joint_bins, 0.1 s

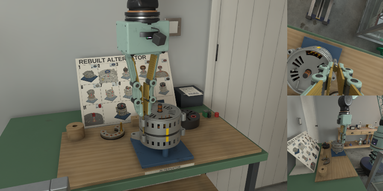R joints -22 44 84 1 52 -169, 847 337 196, 0 1 -100, -18 98 1, 11. Torso joints 147. Camera 245 492 470, 90 -23 -36, -26 -97 -2

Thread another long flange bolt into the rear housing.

128 129 128 128 127 128 0 128
